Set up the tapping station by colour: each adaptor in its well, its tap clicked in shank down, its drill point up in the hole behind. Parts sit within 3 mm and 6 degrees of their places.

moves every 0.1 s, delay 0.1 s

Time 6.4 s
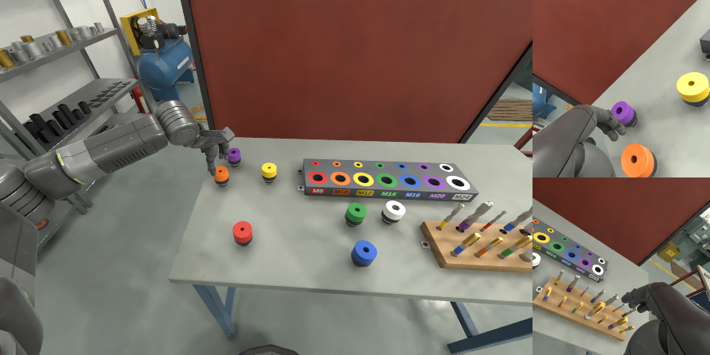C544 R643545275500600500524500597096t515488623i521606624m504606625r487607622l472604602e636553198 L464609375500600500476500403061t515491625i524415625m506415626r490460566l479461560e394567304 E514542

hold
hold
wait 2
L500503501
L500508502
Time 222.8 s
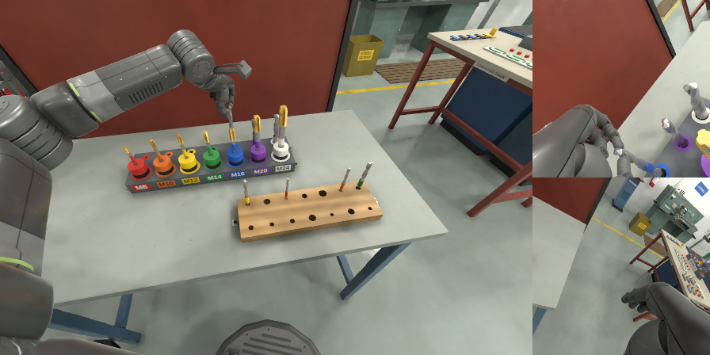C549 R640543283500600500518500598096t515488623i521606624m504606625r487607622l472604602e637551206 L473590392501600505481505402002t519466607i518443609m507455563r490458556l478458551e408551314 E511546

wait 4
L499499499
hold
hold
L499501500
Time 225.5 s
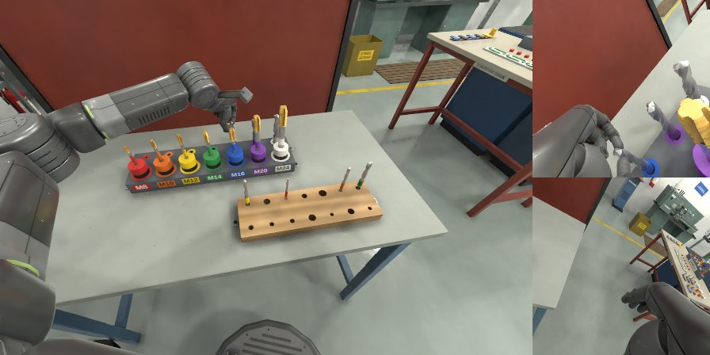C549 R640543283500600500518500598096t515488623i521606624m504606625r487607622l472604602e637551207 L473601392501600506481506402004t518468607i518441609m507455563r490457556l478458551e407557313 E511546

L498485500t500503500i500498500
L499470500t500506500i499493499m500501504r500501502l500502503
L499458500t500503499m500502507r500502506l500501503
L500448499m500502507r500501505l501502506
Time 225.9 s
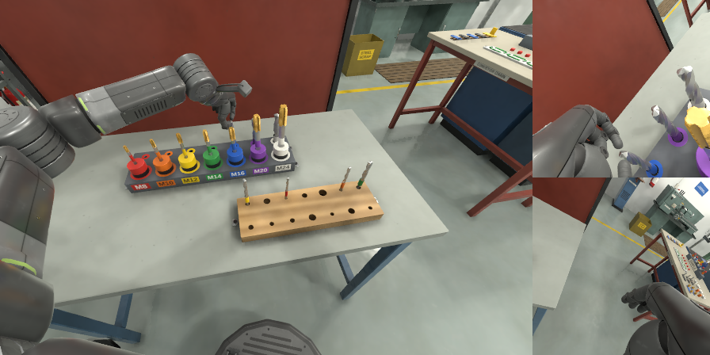C549 R640543283500600500518500598096t515488623i521606624m504606625r487607622l472604602e637551207 L473594392501600506481506402011t518473607i518436608m507456565r490458557l478459552e407551313 E511546

L502446498m499500506l501500504
L510448495500502500500m499499504r500500502l500500503
L520456490500504500500m500499503r500500502l500500502e515477506
L535472484500507500500r500500502e518483507
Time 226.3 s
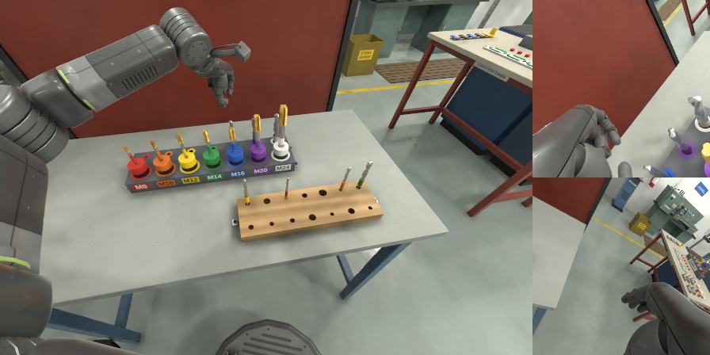C549 R640543283500600500518500598096t515488623i521606624m504606625r487607622l472604602e637551207 L475575391502600506480506402013t518473606i517433608m506457573r490459562l478460557e410544315 E511546

L546488479500508500500r500500502e522490509
L554502475499510500500m500500501r500500502l501500501e524498510
L556507474500510500500e526499510
L556508474500510500500r500501501l501501501
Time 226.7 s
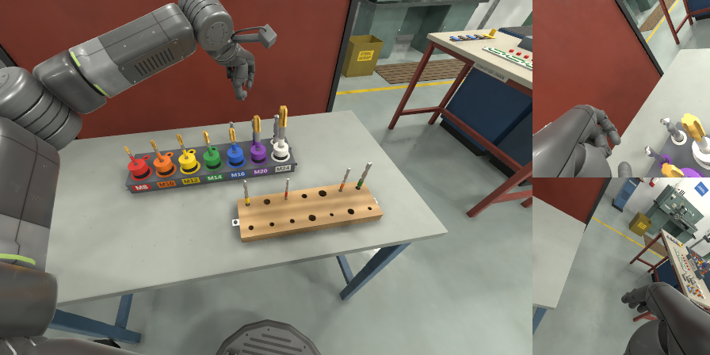C549 R640543283500600500518500598096t515488623i521606624m504606625r487607622l472604602e637551207 L493571383502600506469506405013t518473606i517433608m506457574r490459565l478460559e419541318 E511546

L556508473500511500500
L556509473499511500500r500501501
L557509473500511500500
L558508474500510499500e539501507
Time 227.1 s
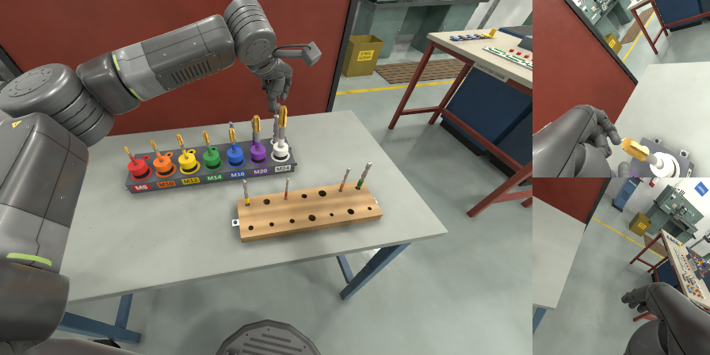C548 R640543283500600500518500598096t515488623i521606624m504606625r487607622l472604602e637551207 L515575373502600505456505410013t518473606i517433608m506457574r490460566l479461559e432543322 E511546

L557508474500510499500e540500505
L556509473499510500500e541501503
L557508473500511500500e543502501
L556509474500511500500
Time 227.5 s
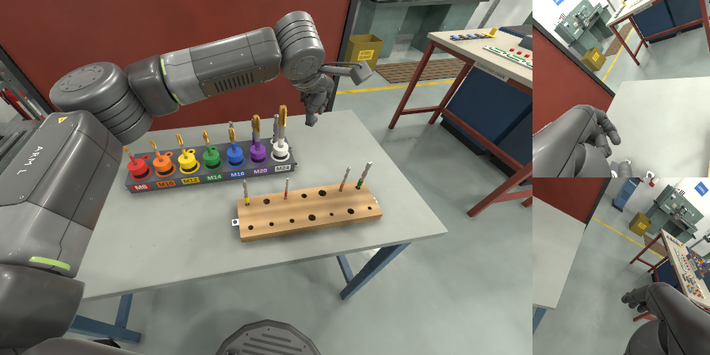C549 R640543283500600500518500598096t515488623i521606624m504606625r487607622l472604602e637551207 L537578363503600504445505417013t518473606i517433608m506457574r490460566l479461559e447543323 E511546

L556509474500511499500
L554512474500510499500
L548516477500509500500
L536525482500507500500
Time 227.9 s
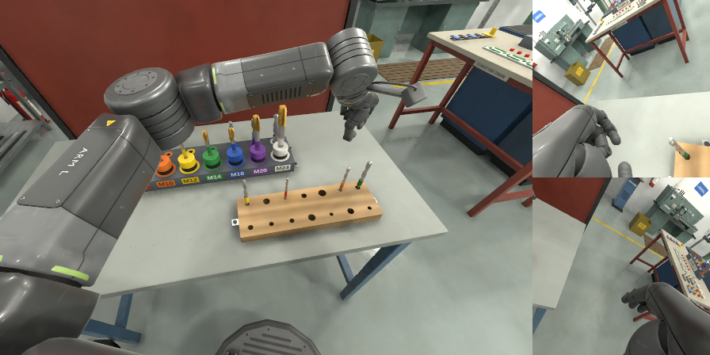C549 R640543283500600500518500598096t515488623i521606624m504606625r487607622l472604602e636551207 L558583353503600503434505425013t518473606i517433608m506457574r490460566l479461559e464546322 E511546

L522532489e518515495
L509531495500502499500
L502521498
L499511499
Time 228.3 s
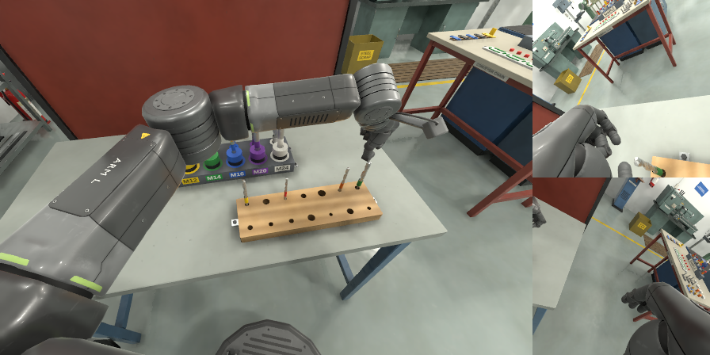C548 R640543283500600500518500598096t515488623i521606624m504606625r487607622l472604602e636551207 L567594350503600503430505429013t518473606i517433608m506457574r490460566l479461559e468551321 E511546

hold
hold
hold
L498502500
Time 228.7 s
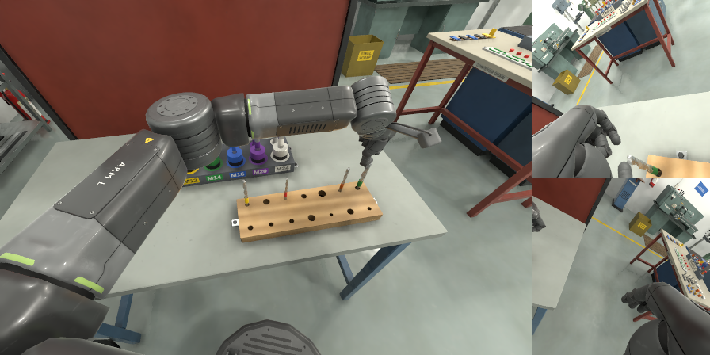C548 R640543283500600500518500598096t515488623i521606624m504606625r487607622l472604602e636551207 L567596350504600503429505429013t518473606i517433608m506457574r490460566l479461559e468552321 E511546

L498506500
L498513500
L499517499t500498500i501503500
L498517499t500495500i501505500
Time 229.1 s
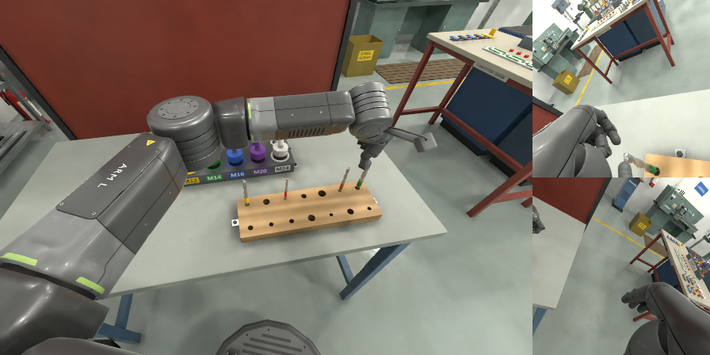C548 R640543283500600500518500598096t515488623i521606624m504606625r487607622l472604602e636551207 L567600350504600503429505429012t518473606i517434608m506457574r490460566l479461559e468555321 E511546

L498512499
Li500505500
L499501500i500505500
Lt499498500i500505500
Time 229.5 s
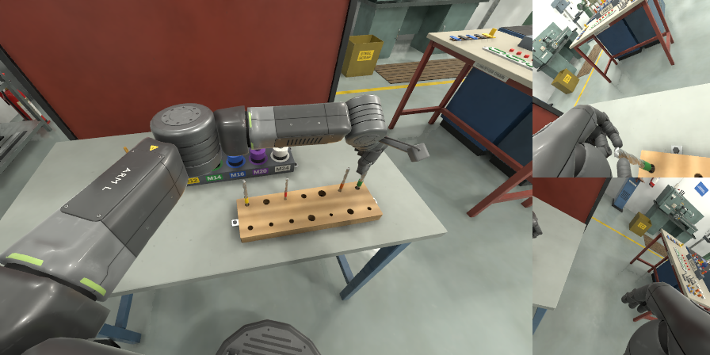C548 R640543283500600500518500598096t515488623i521606624m504606625r487607622l472604602e636551207 L567604350504600503429505429004t518468606i518440608m506457574r490460566l479461559e468557321 E511546

Lt500498500i501505500
Lt500497500i501505500
Lt501498499i501503498m500500499r500500499
Lt501494496i501506495m500500497r500500497l500500498
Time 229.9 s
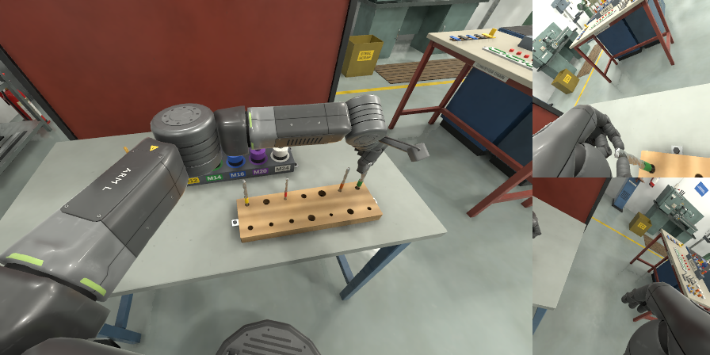C548 R640543283500600500518500598096t515488623i521606624m504606625r487607622l472604602e636551207 L567604350504600503429505429002t518467607i519444609m506457574r490460566l479461559e468557321 E511546

Lt501490494i501509493
Lt501491495m500500497r500500497l501500497
L499495499t501490496i502511495m500500497r500500497
L499489499m500500497l501499497
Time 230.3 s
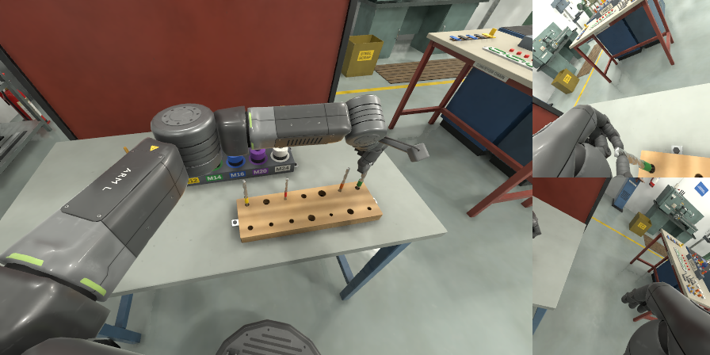C548 R640543283500600500518500598096t515488623i521606624m504606625r487607622l472604602e636551207 L567604350504600503429505429001t518466606i518444608m507456570r490460562l479461556e468557321 E511546

L499477499t501490495i502511494m500500497r500500497
L499464500e502479500
L499452500m500500497r500499497l500500498e502472499
L498445500e504464498
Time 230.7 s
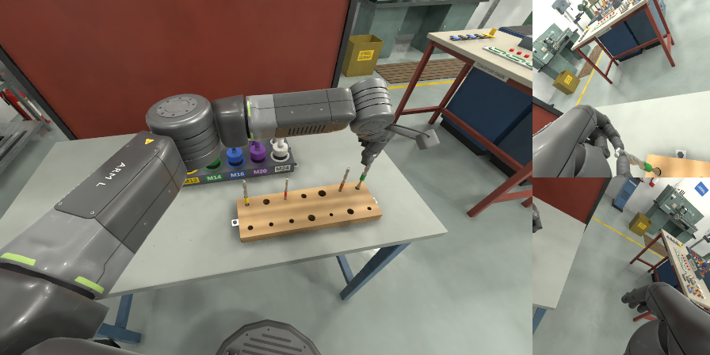C549 R640543283500600500518500598096t515488623i521606624m504606625r487607622l472604602e636551207 L567592350504600503429505429001t518466606i518444608m507456567r490460559l479460554e468550321 E511546

L494444499500499500500m500500497r500499498l500500498e501460497
L487446500500498500500e494463497
L473457502500496500500e480471500
L458470503500494500500m500499498r500499499l500499499
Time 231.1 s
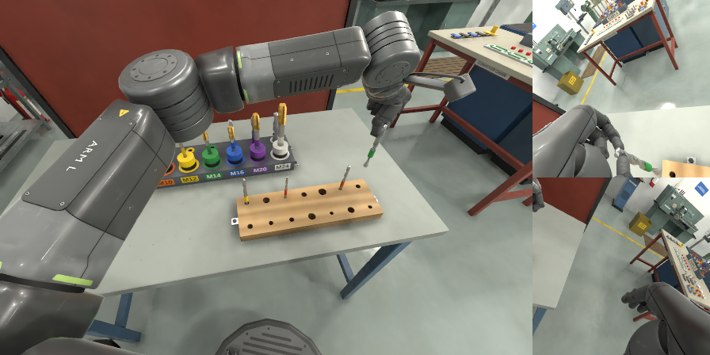C549 R640543283500600500518500598096t515488623i521606624m504606625r487607622l472604602e636551207 L562572350504600504431505428001t518466606i519444608m507456564r490459557l479460552e465536320 E511546

L444488505500493500500
L438498506500492500500
L435503506500491500500r499499499l500499499
L435505505500491500500
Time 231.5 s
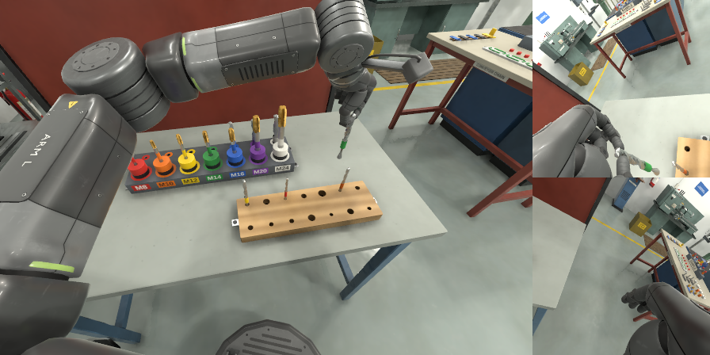C549 R640543283500600500518500598096t515488623i521606624m504606625r487607622l472604602e637551207 L541570352504600504439506421001t518466606i519444608m507455562r490458556l478459551e445535322 E511546

L436505505500491500500
L435505506500491501500
L435505505499491501500
L435505505499491501500
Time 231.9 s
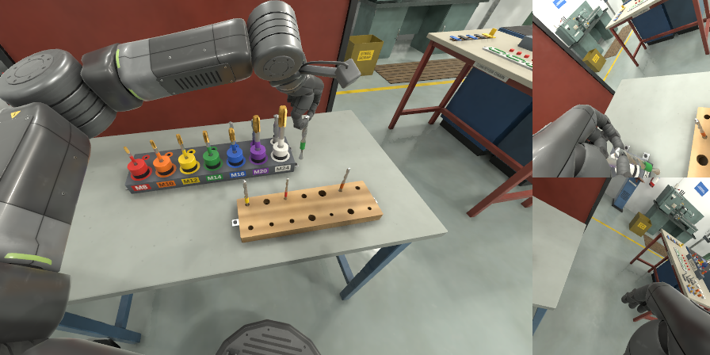C549 R640543283500600500518500598096t515488623i521606624m504606625r487607622l472604602e637551207 L516572354503600505449506414001t518466606i519444608m507455562r490458556l478458551e424539320 E511546

L436505505500491500500
L436506506500491500500e451507479
L436505508500491500500e453505476
L437505512499491501500e457506475
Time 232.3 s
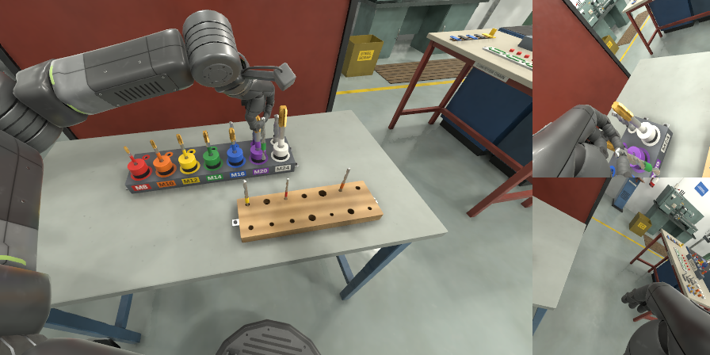C549 R640543283500600500518500598096t515488623i521606624m504606625r487607622l472604602e637551207 L493574356503600505460506409001t518466606i519444608m507455562r490458556l478458551e405541312 E511546

L440505520500491501500e465506477
L444506529500491500500
L450506539500491500500
L455505547500492500500
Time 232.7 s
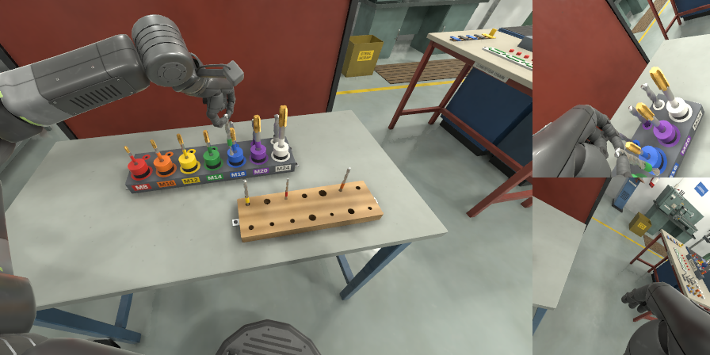C548 R640543283500600500518500598096t515488623i521606624m504606625r487607622l472604602e637551207 L471577367502600505471505404001t518466606i519444608m507455562r490458556l478458551e394544304 E511546

L462506550500492500500
L466510549500493500500
L473518541500494500500
L480528529
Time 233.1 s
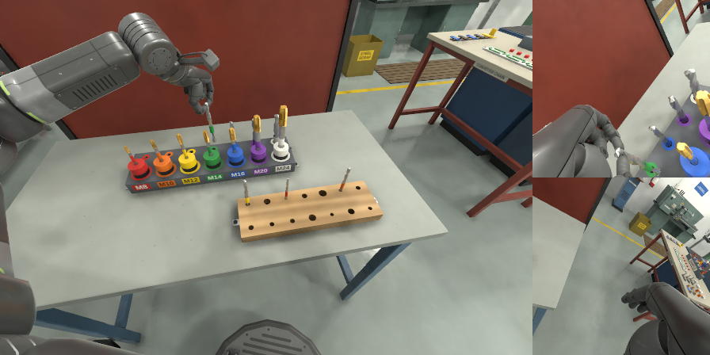C549 R640543283500600500518500598096t515488623i521606624m504606625r487607622l472604602e637551207 L458581385501600505480505402001t518466606i519444608m507455562r490458556l478458551e395547305 E511546

L489531516501498501500e501509501
L495526506
L499515501501499500500
L500507499
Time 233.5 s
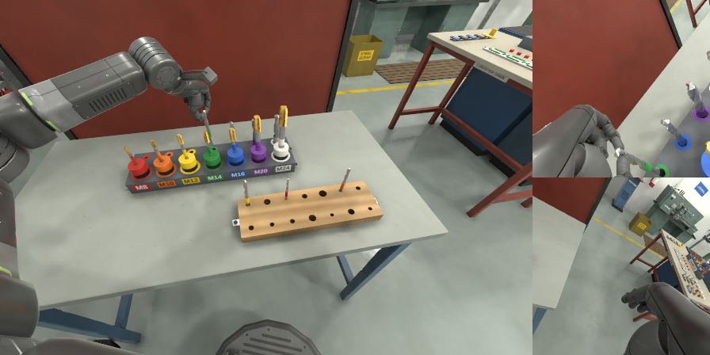C549 R640543283500600500518500598096t515488623i521606624m504606625r487607622l472604602e637551206 L455592389501600505482505402001t518466606i519444608m507455562r490458556l478458551e395550306 E511546

hold
hold
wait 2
L500502500
L500505501
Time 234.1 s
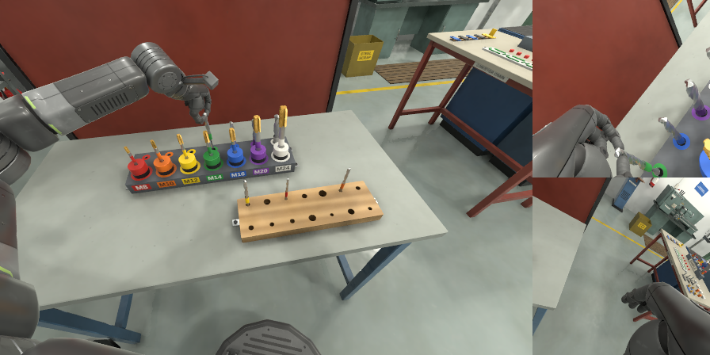C549 R640543283500600500518500598096t515488623i521606624m504606625r487607622l472604602e637551207 L455592389501600505482505402001t518466606i519444608m507455562r490458556l478458551e395551306 E511546

L500508501
L499510500
L499514499
L499518499
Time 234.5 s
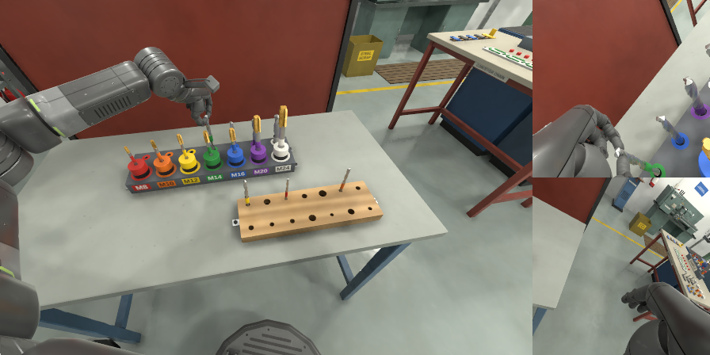C549 R640543283500600500518500598096t515488623i521606624m504606625r487607622l472604602e637551207 L456595389501600505482505402001t518466606i519444608m507455562r490458556l478458551e395553306 E511546

L499519499
L499517499
L498510499
hold
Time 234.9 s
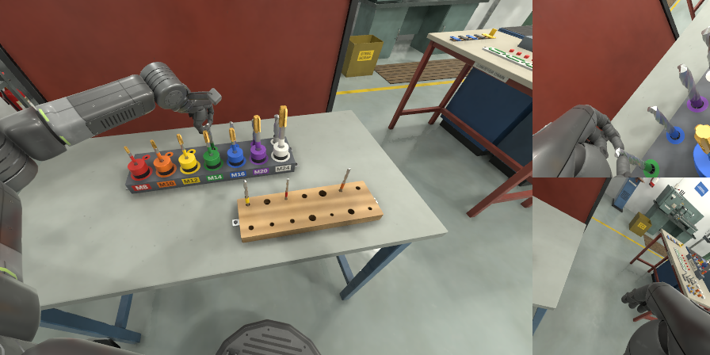C549 R640543283500600500518500598096t515488623i521606624m504606625r487607622l472604602e637551206 L455602389501600505482505402001t518466606i519444608m507455562r490458556l478458551e395555306 E511546

L499500499500500499500
hold
hold
L499499500t500495498i501506497
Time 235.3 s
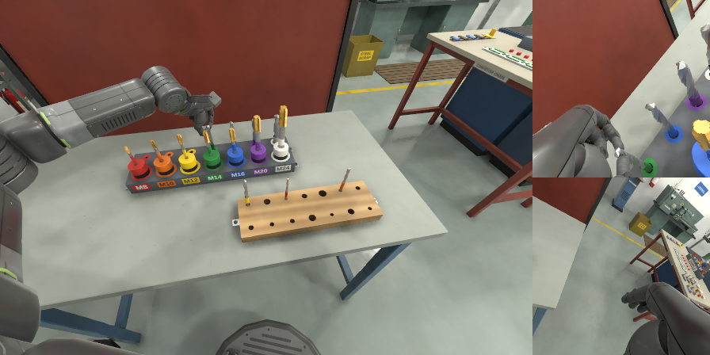C548 R640543283500600500518500598096t515488623i521606624m504606625r487607622l472604602e637551207 L455603389502600505482506402001t518466606i519444608m507455562r490458556l478458551e395555305 E511546

Lt501500500i500501500
Lt500501500i500499500
L499498500t500502500i500498500
L499493500t500503500i500498499
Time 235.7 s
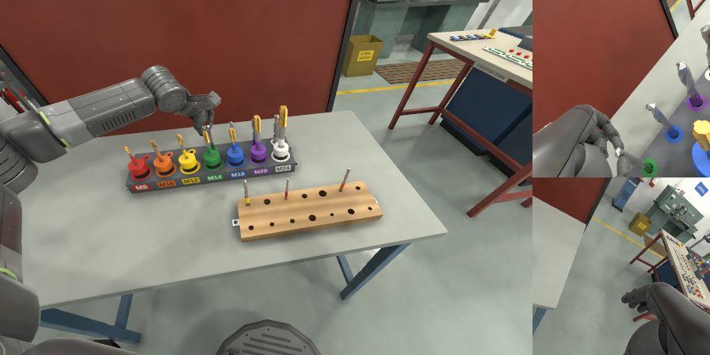C548 R640543283500600500518500598096t515488623i521606624m504606625r487607622l472604602e637551207 L455603389502600505482505402003t518467606i518442609m507455562r490458556l478458551e395555305 E511546

L499485500t500503500i500498499
L501471497500501500500t499506500i499493499m500501504r500500503l500501503
L504462493500502500500t499502500i499496500m500502507r500501504e498484499
L510462483501506500500t499502500i499495500m500502507r501503504l501502506e495483496
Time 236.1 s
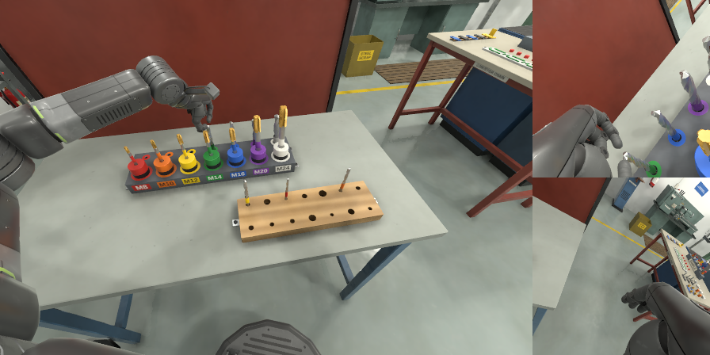C549 R640543283500600500518500598096t515488623i521606624m504606625r487607622l472604602e637551207 L456593388502600505481506402011t517473606i518437608m507457566r490458558l478459553e395552305 E511546

L515472472500509500500t500499500m500500506r500501505l501501503
L523485459500513500500m500499505r500500504
L528498451500516500500r500500504l500500502
L531505447500517500500r500500502
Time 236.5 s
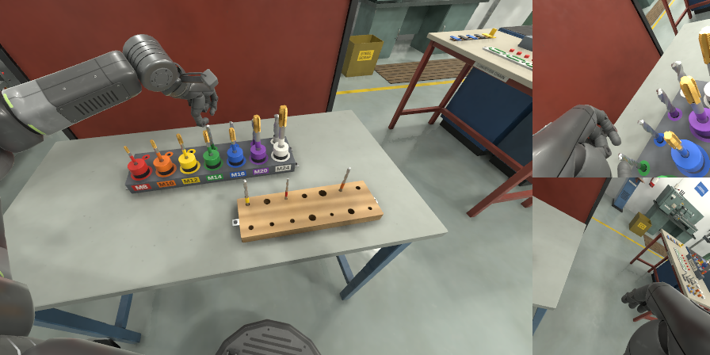C549 R640543283500600500518500598096t515488623i521606624m504606625r487607622l472604602e637551207 L464587374502600506466506406011t517472606i517434608m507457573r490460564l478460556e391549302 E511546

L533506446500518499500r500500502
L532506446500518499500l501500502
L532506446500518500500r500500501e497499497
L531506447500517500500
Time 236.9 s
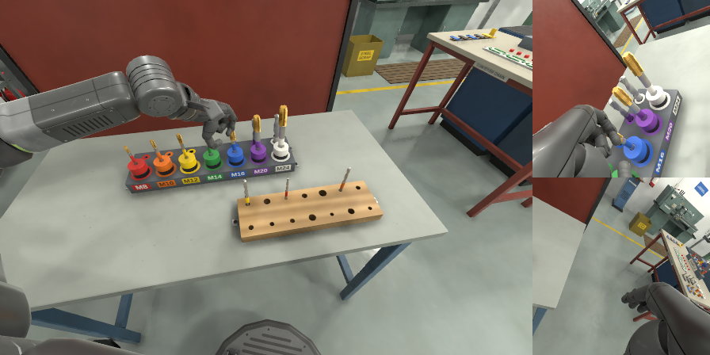C549 R640543283500600500518500598096t515488623i521606624m504606625r487607622l472604602e637551207 L477589354504600506445507417011t517472606i517434608m507457574r490460566l479461559e389550300 E511546

L529506451500516500500
L523509460500513499500
L517511471500510499500
L509514484499506499500
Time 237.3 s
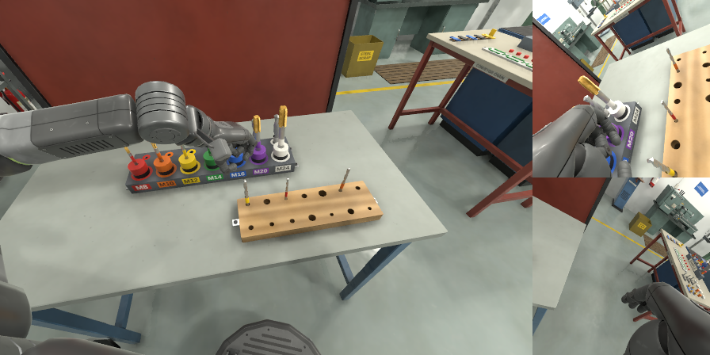C548 R640543283500600500518500598096t515488623i521606624m504606625r487607622l472604602e637551207 L486592338505600506431508428011t517472606i517434608m507457574r490460566l479461559e389551301 E511546

L504514493499503500500
L500510499
hold
hold
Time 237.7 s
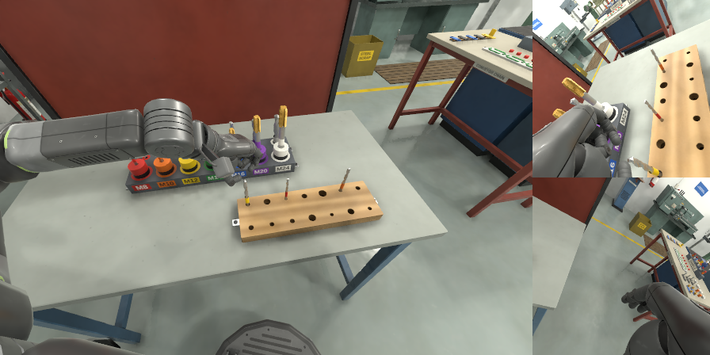C548 R640543283500600500518500598096t515488623i521606624m504606625r487607622l472604602e637551207 L488597336505600505429507430011t517472606i517434608m507457574r490460566l479461559e390553301 E511546

L499499500
hold
L499501500
L499505501
L499511500
L498517500
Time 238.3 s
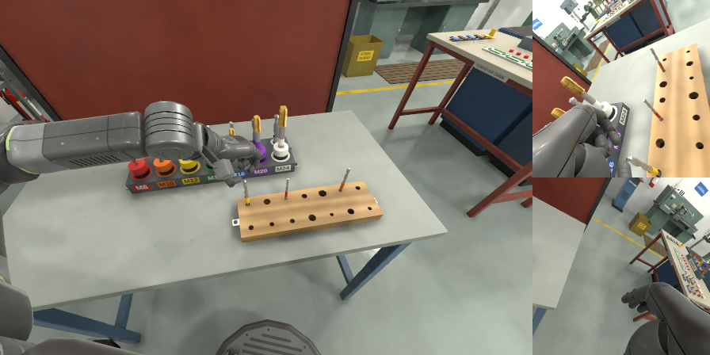C548 R640543283500600500518500598096t515488623i521606624m504606625r487607622l472604602e637551207 L488598336505600505429507430011t517472606i517434608m507457574r490460566l479461559e390554301 E511546

L499518500t500495500i501505500
L499515500
L499510500i501505500
Li500505500
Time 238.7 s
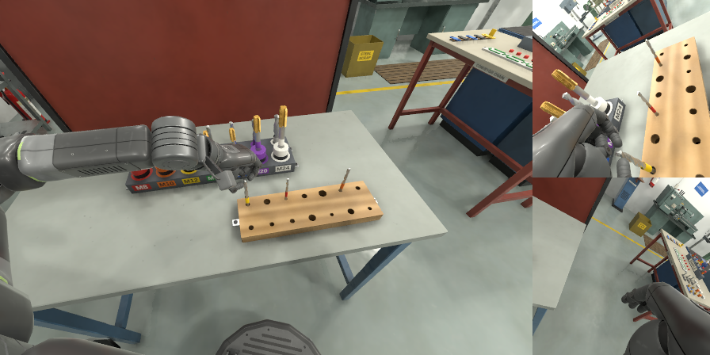C548 R640543283500600500518500598096t515488623i521606624m504606625r487607622l472604602e637551207 L488604336505600505429507430004t517467606i518439608m507457574r490460566l479461559e390557301 E511546

Lt500499500i500505500
Lt500498500i500505500
Lt500497500i501505500
Lt500500499i500502499
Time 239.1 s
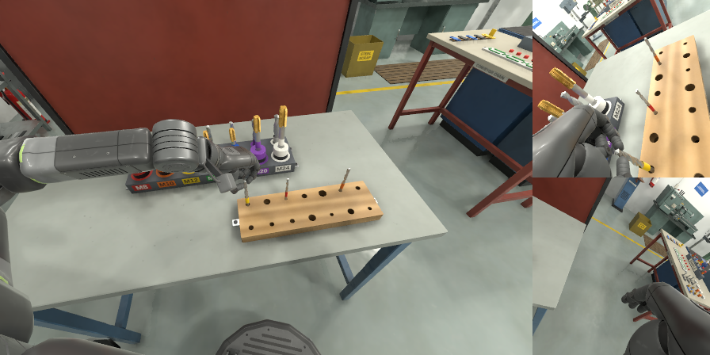C548 R640543283500600500518500598096t515488623i521606624m504606625r487607622l472604602e637551207 L488605336505600505429507430001t517466607i518444609m507457574r490460566l479461559e390557301 E511546

Lt501496497i501504497m500500498r500500498l500500499
Lt501492495i501507495m500500497r500500497l500500497
Lm500500497
Lt501491496i502509496m500500497r500500497l501499497
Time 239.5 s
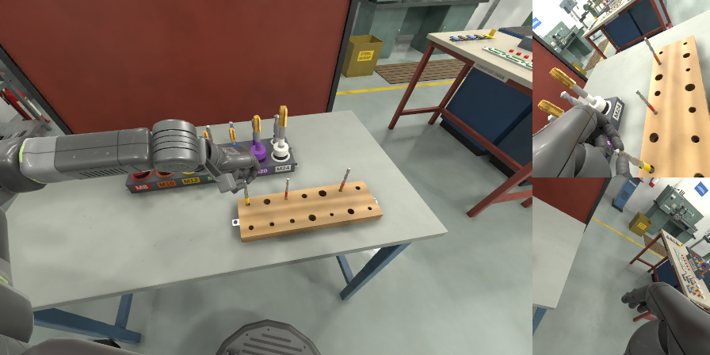C548 R640543283500600500518500598096t515488623i521606624m504606625r487607622l472604602e637551207 L487605335505600505429507430000t518465606i519444607m507456571r490460563l479460557e390557301 E511546

Lm500500497r500500497
L499499501i502509495m500500497l501499498
Lm500500497r500500497l500500498
hold
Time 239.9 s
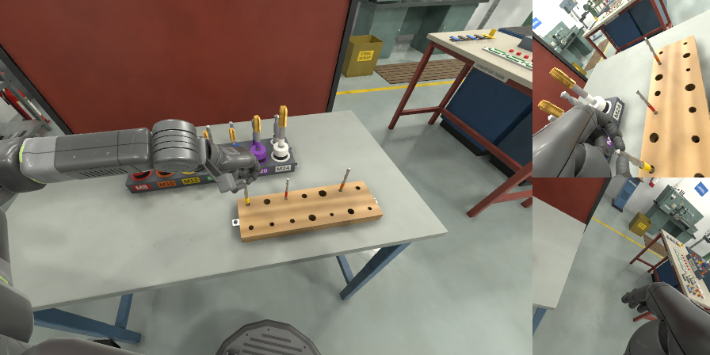C548 R640543283500600500518500598096t515488623i521606624m504606625r487607622l472604602e637551207 L487605336505600505429507430000t517465606i520445608m507456567r490460560l479459554e390557301 E511546

L500500501m500500497r500499497l500500498
hold
hold
L499494500m500499498r500499498l500499499
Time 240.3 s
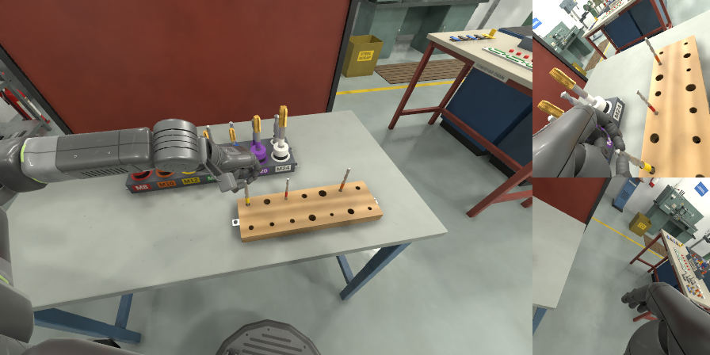C548 R640543283500600500518500598096t515488623i521606624m504606625r487607622l472604602e637551207 L488605336505600505429507430000t517465606i520445608m507456564r490459557l479459552e390557301 E511546

L498487500
L499475500e500486501
L497468500500499500500r499499499l500500499
L492468502500498500500
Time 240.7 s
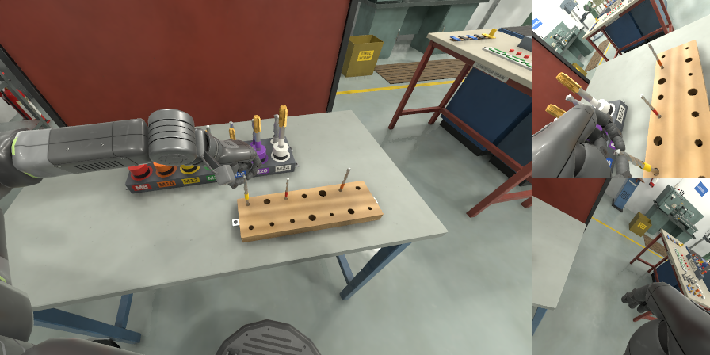C549 R640543283500600500518500598096t515488623i521606624m504606625r487607622l472604602e637551207 L487597336505600505430507429000t517465606i520445608m507455563r490458556l478458551e390553301 E511546

L484474504500496500500
L471482507500493500500
L460487510500489500500
L452489517500486500500
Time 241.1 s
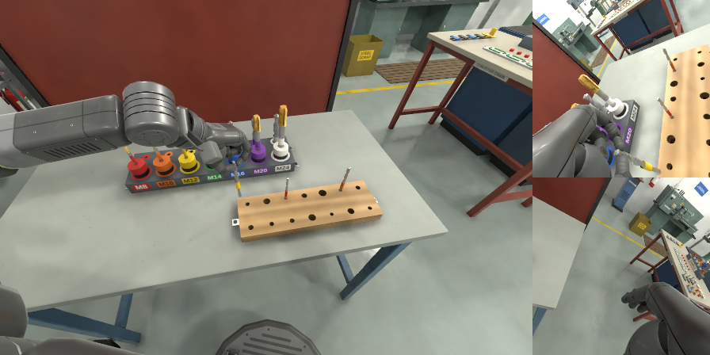C549 R640543283500600500518500598096t515488623i521606624m504606625r487607622l472604602e637551207 L478589338505600506436507424000t517465606i520445608m507455563r490457556l478459551e384550295 E511546

L450488524500484500500
L454487534500483500500
L461487542500483500500t502491496r500499500
L466487547500483500500e501494502
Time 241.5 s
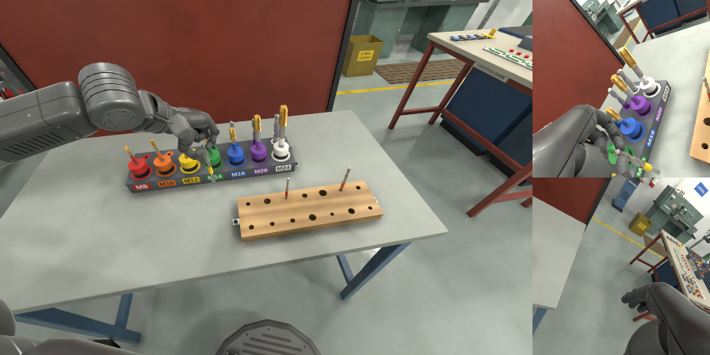C548 R640543283500600500518500598096t515488623i521606624m504606625r487607622l472604602e637551207 L461584350504600507454508412000t517465606i520445608m507455563r490457556l478459551e379550288 E511546

L468488549500483500500
L468487550500482500500
L468487549500482501500
L469488547501483501500
